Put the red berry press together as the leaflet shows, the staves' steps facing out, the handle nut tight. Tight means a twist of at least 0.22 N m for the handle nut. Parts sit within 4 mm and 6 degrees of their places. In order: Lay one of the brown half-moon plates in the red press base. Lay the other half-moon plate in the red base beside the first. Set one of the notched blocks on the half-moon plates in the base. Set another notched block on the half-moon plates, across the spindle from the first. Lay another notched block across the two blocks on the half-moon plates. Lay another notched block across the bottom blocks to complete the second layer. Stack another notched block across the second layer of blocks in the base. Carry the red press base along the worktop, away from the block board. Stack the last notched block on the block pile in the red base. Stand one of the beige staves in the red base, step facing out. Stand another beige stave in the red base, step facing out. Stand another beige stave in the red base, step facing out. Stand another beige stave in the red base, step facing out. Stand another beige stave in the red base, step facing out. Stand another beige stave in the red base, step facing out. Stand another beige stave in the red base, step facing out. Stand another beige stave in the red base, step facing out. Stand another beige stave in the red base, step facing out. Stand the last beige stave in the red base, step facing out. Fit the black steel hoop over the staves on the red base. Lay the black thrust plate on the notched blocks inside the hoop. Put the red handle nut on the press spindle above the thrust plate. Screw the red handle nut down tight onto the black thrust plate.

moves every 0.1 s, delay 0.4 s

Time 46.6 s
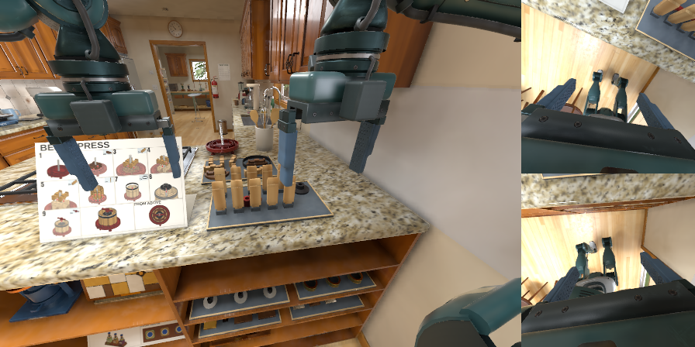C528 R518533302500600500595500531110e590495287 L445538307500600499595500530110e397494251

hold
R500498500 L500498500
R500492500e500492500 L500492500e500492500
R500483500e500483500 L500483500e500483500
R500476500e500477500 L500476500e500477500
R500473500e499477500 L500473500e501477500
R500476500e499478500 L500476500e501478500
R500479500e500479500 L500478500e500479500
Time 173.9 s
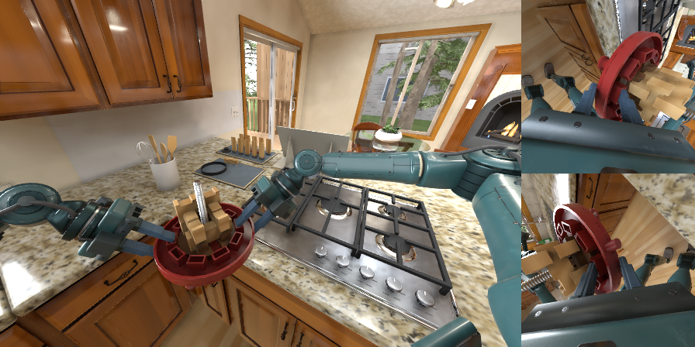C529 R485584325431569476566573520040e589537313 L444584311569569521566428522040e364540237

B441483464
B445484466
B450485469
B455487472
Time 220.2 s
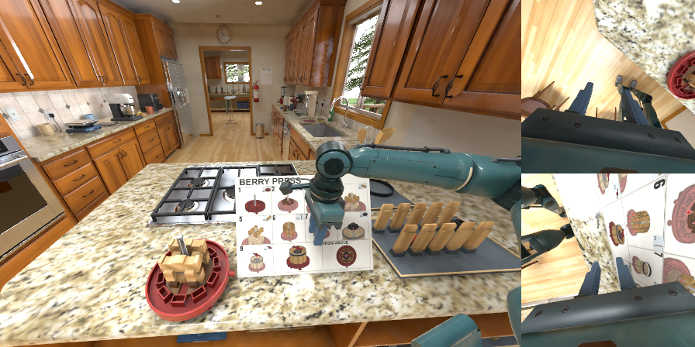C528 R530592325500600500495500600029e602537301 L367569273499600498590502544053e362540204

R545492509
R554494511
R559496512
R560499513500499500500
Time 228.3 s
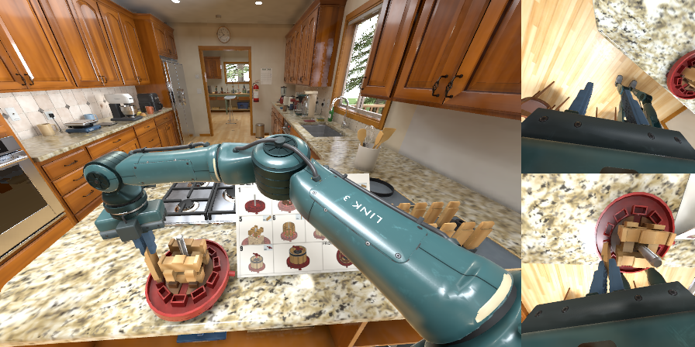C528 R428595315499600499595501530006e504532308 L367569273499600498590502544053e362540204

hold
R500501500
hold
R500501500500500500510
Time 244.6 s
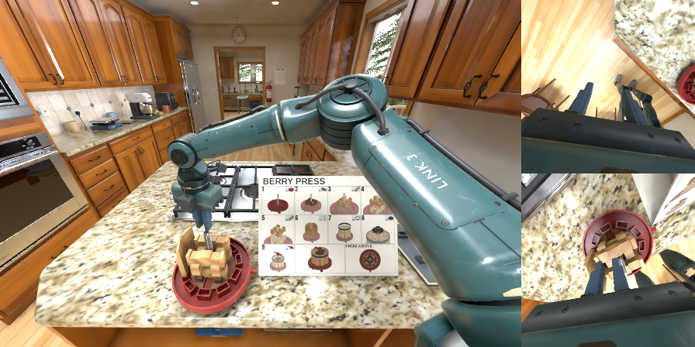C528 R460590331499600501595501469016e528512313 L367569273499600498590502544053e362540204

R564500501500479499500e561505491
R564500501500478499504e561512488
R563500501499477499500e563523486
R563500501499476499500e561526481
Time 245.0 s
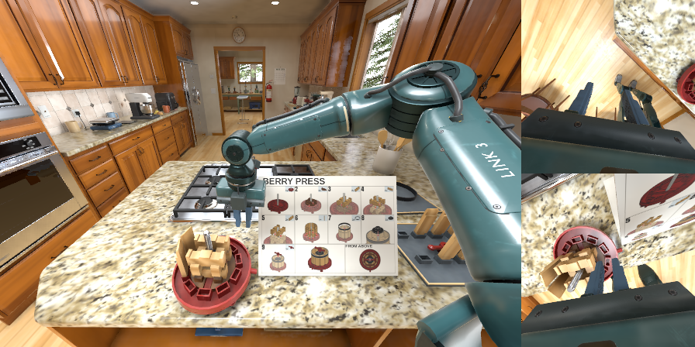C528 R487588332499600500600501493016e554508314 L367569273499600498590502544053e362540204

R564501501500475499500e558528475
R564501501500475499503e554532471
R564501502500475499500
R564501502500475499500
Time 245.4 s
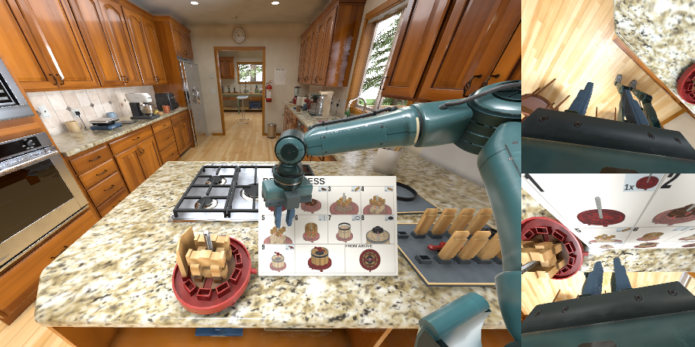C528 R514588332499600500597501525020e581513309 L367569273499600498590502544053e362540204

R564501502500475499500
R564502502500475499504
R564502502500475499500
R564502502500476499500
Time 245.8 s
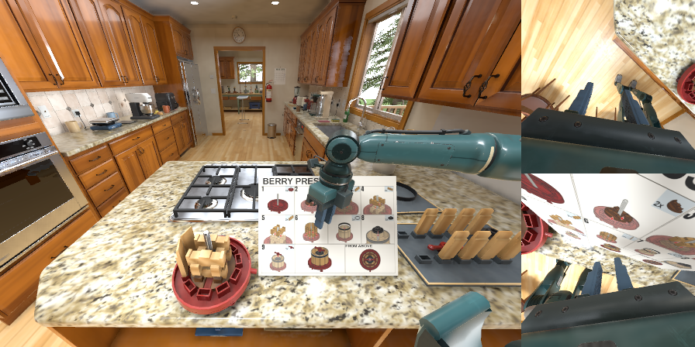C528 R541588333499600500582501558023e604526296 L367569273499600498590502544053e362540204

R564502503500477499500
R565503503500478499500
R564503502500479499500e507522475
R565503502500480499500e504521481
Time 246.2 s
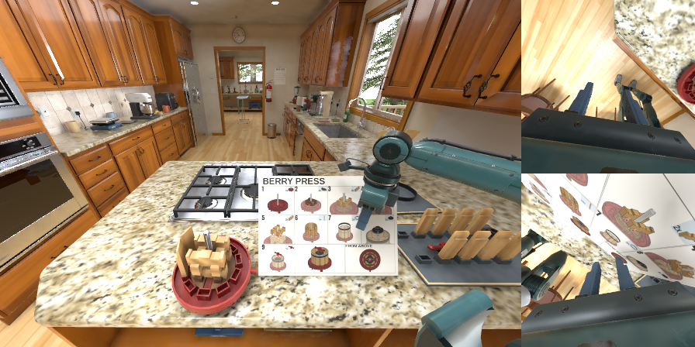C528 R567588333499600500556500583027e618541280 L367569273499600498590502544053e362540204

R565503503500481499500
R565504503501483499500
R565505502501485499500
R564506502500488499500
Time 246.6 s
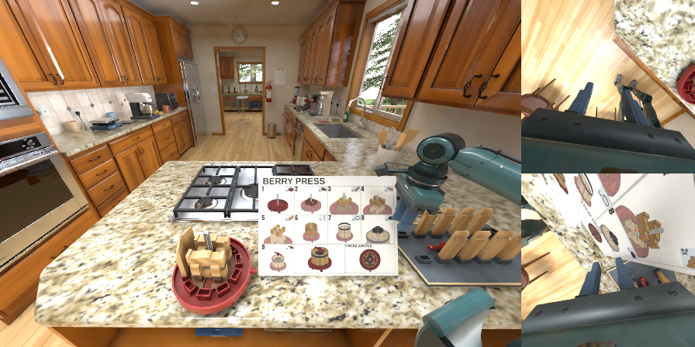C528 R594589334499600500528500596027e623551267 L367569273499600498590502544053e362540204

R560506502500493499500e500498503
R552507502e499498505
R538507502e499497505
R525507501e499498504
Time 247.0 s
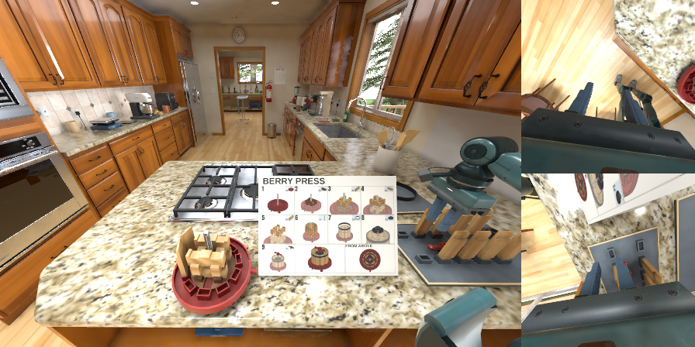C528 R621591335499600500504500600027e623556262 L367568273499600498590502544053e362540204

R512505500e500499503
hold
hold
hold
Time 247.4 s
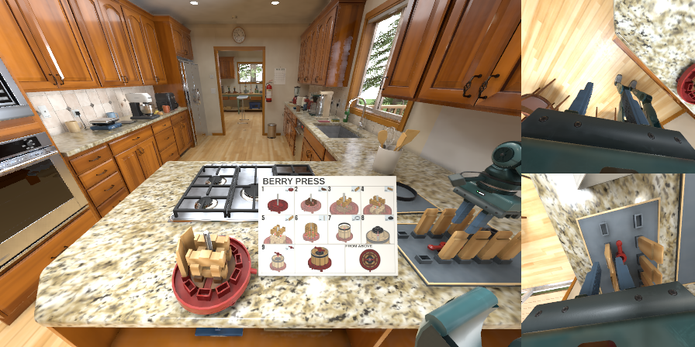C528 R640594335499600500500500600027e623555263 L367569273499600498590502544053e362540204

R501506501
R502512501499501499500
R501515500
R500515501
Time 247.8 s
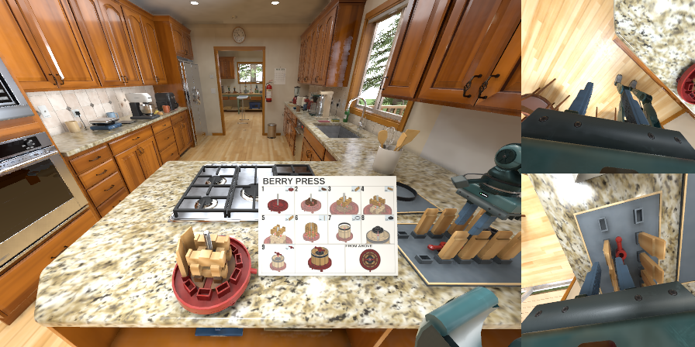C528 R642594335500600500500500600027e623555264 L367569273499600498590502544053e362540204

R500514500
R500511500500500499473
R500506500
hold
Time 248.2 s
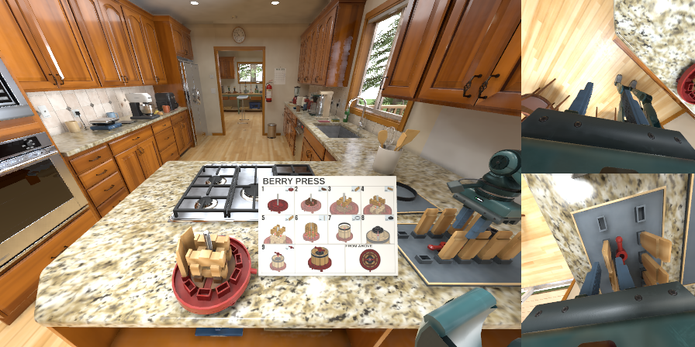C528 R643599335501600499501501600027e623555264 L367569273499600498590502544053e362540204

hold
hold
hold
R500498500
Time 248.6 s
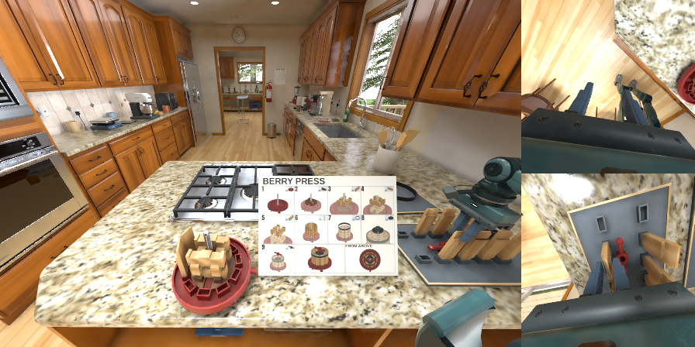C528 R643603335502600499501501600014e623555263 L367569273499600498590502544053e362540204

R500490500
R500482500
R500478499
R498479497
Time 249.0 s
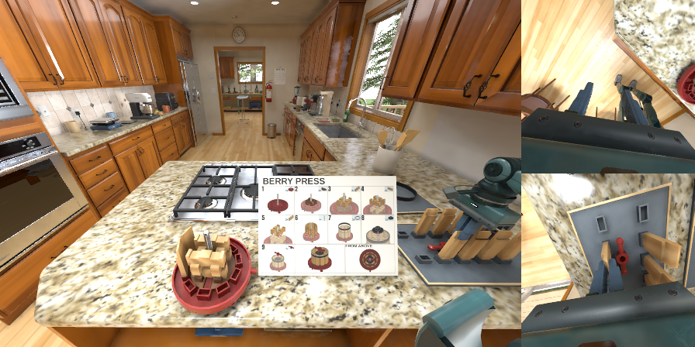C528 R643603335502600499501501600006e623555263 L367569273499600498590502544053e362540204

R492481490
R482483481500501500500
R466485476500505501500
R451486477500510501500e503503477
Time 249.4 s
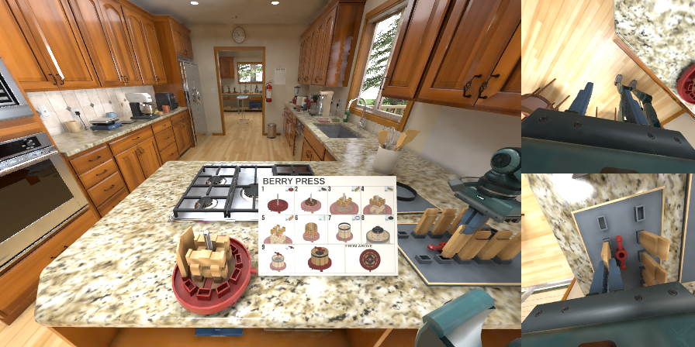C528 R643596335502600499501501600006e623554264 L367569273499600498590502544053e362540204

R440488480499517501500e504490480
R435490483498523501500e504483486
R434492487499528501500e502482498
R434493491499530501500e501483507
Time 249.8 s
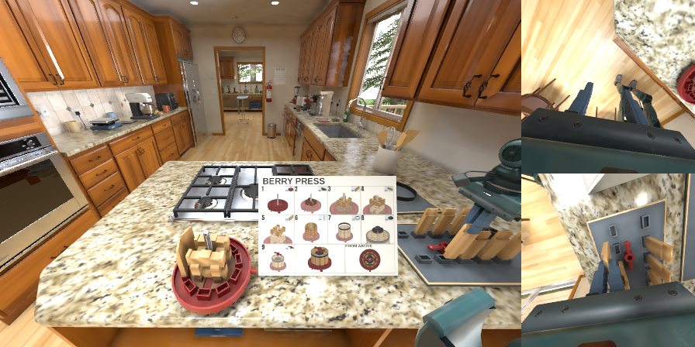C528 R632589328502600500506500600006e624558258 L367568273499600498590502544053e362540205

R433493493499533501500
R432493495499535501500
R432492498499536501500
R432492500499537501500
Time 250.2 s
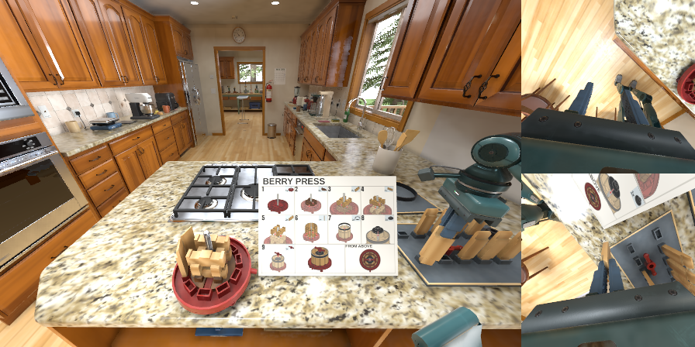C528 R605585321502600500540499592006e625553252 L367569273499600498590502544053e362540204

R433492502499539501500
R433493503500539501500
R432492505500539501500e472481554
R433492506500539501500
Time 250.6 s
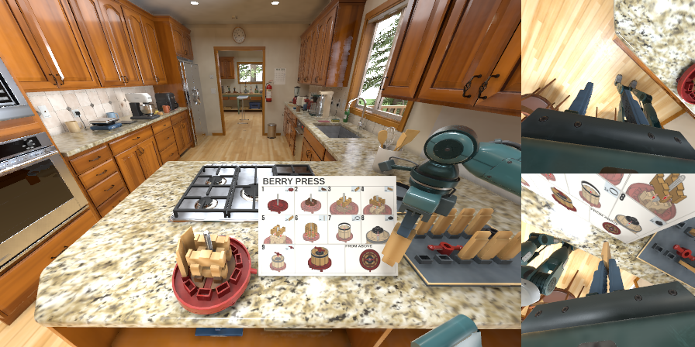C528 R577581320502600499579499561006e624548263 L367569273499600498590502544053e362540204

R433492509500539500500
R433494511499538500500
R433494513500537501500
R433494515500535501500e445480538
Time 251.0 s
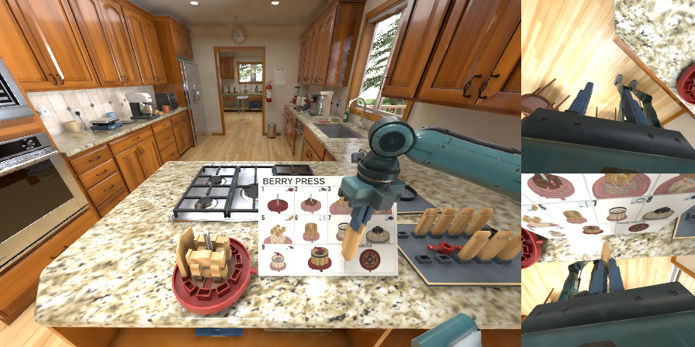C528 R549578322501600499600499509006e615541284 L367569273499600498590502544053e362540204

R433495517500533501500
R435497519501530500500
R435499521501528500500
R436500523500524501500
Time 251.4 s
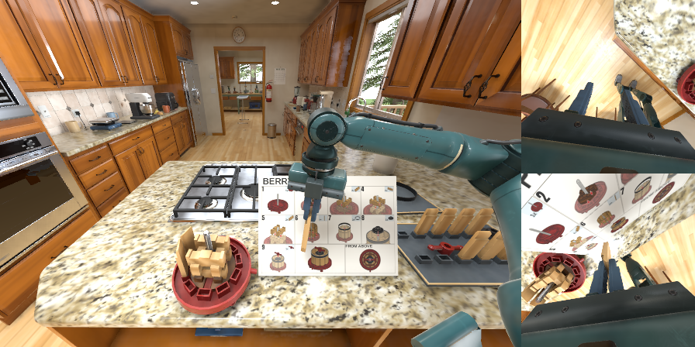C528 R518575327500600499587499451006e590531310 L367569273499600498590502544053e362540204

R435502524500517501500
R435504525501510501500e433497506
R436507525e432500500
R438510523
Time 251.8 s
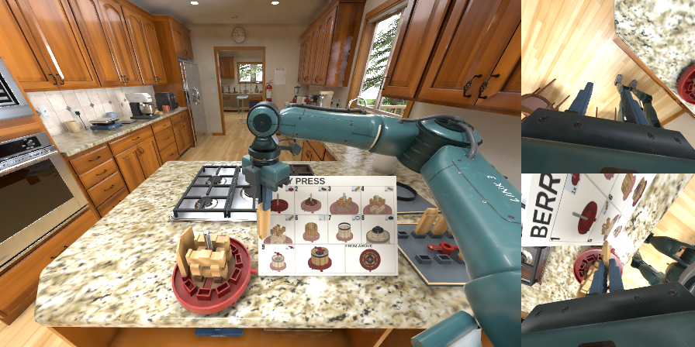C528 R494574335501600499564499423006e571527318 L367568273499600498590502544053e362540204

R444515516
R453519507
R467522497
R480524489
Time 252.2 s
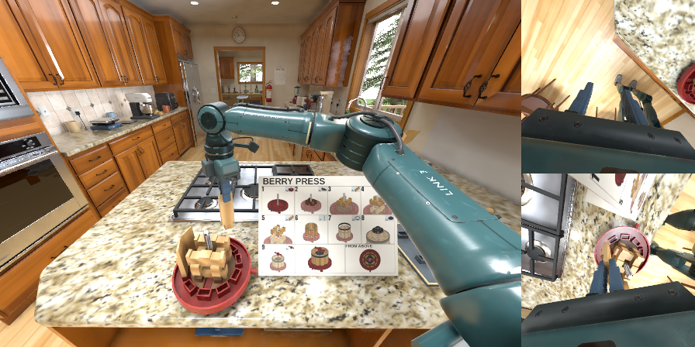C528 R465577346500600498554498416006e535527320 L367569273499600498590502544053e362540204

R493522483
R502517482
R504509489
R502504496
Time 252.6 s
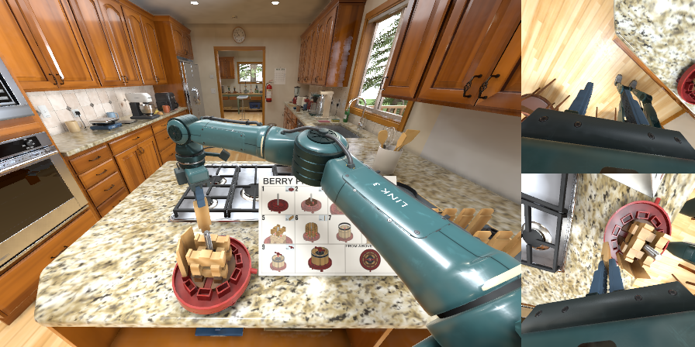C528 R451585346500600498554499416006e521531317 L367569273499600498590502544053e362540204

hold
R500500500
hold
R502503499501501500500
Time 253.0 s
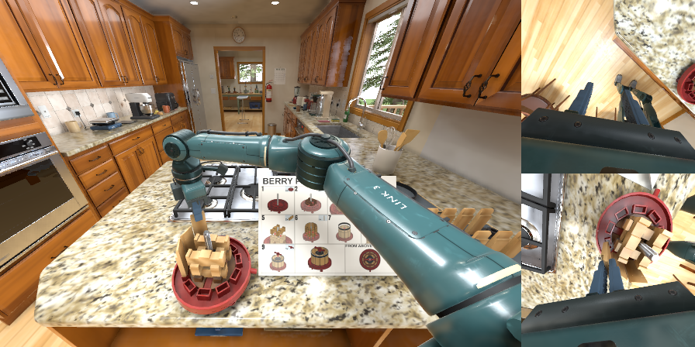C528 R450591340499600499554499416006e523534319 L367568273499600498590502544053e362540204

R503506498
R503509498501501500500
R501510499
R500510500
R500510500
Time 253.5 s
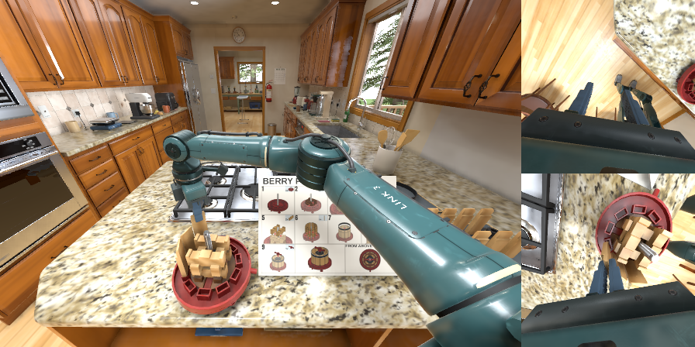C528 R451591340499600499554500416006e524534319 L367569273499600498590502544053e362540204

R500510500
R500509500
R500505500
hold
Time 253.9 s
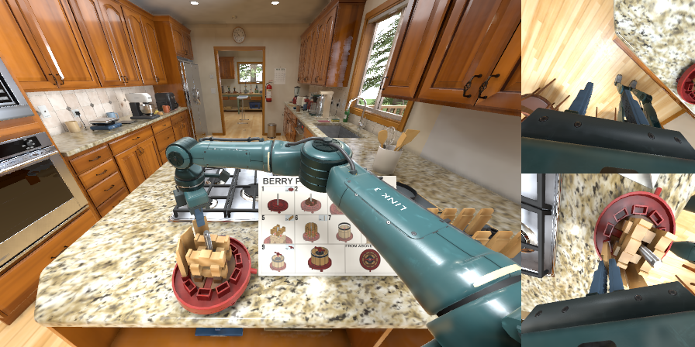C528 R451596339499600500553500415006e525537320 L367569273499600498590502544053e362540204

hold
R500501500500500500510
hold
hold
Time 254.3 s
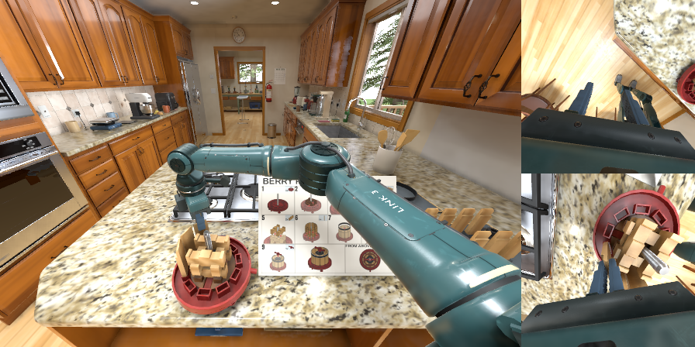C528 R451598339499600500553501415006e525538320 L367568273499600498590502544053e362540204

hold
R500494500
R500485500
R501479500
R503481500
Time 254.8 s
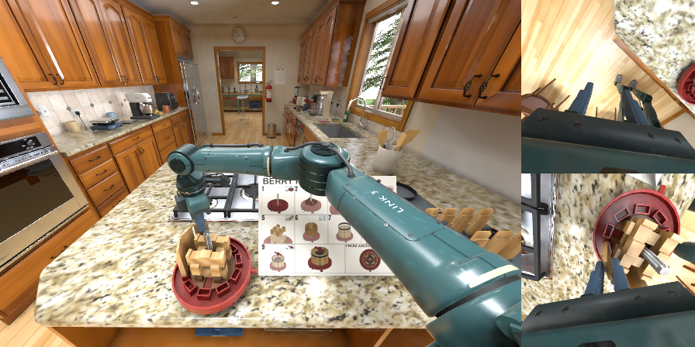C528 R451599339499600500553501415016e525538320 L367569273499600498590502544053e362540204

R513486499
R528490499
R544493499500501499500e544493508
R557495499500503499500e556491506
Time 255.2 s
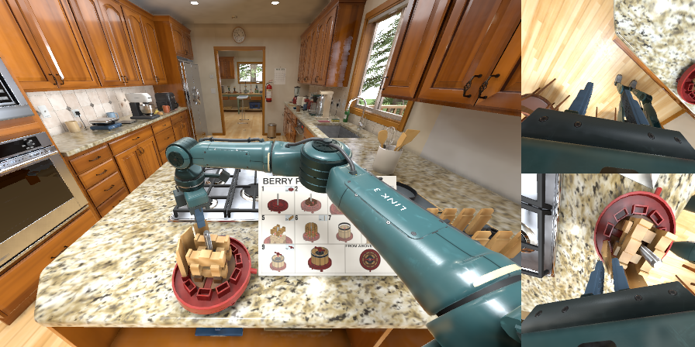C528 R452593339499600500553501415016e525536320 L367569273499600498590502544053e362540204

R563496499500504498500
R566497498500505498500
R566499498500505497500
R566499499501505497500
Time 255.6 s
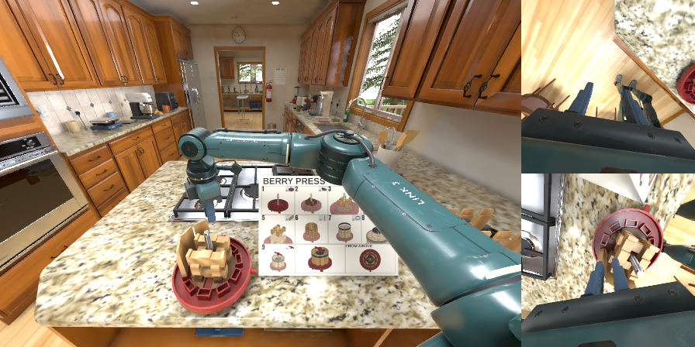C528 R462589339500600501553501415016e537533322 L367569273499600498590502544053e362540204

R566499499501506497503e558499483
R567500499500507497500
R567500499500507497500
R567501499501506497500
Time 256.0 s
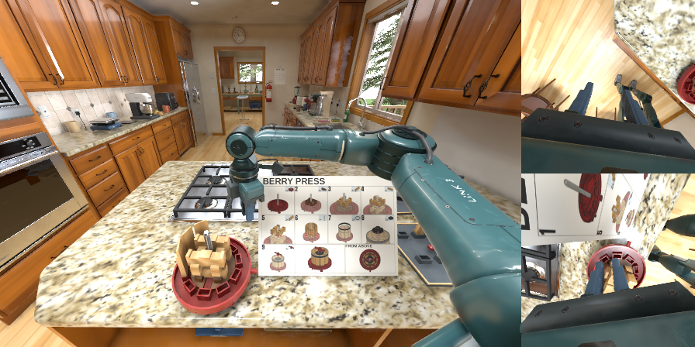C528 R490587338502600502547501412016e562532321 L367569273499600498590502544053e362540204

R566500499501506496503
R566500498500507496500
R567501499500508496500
R566501499501507497500
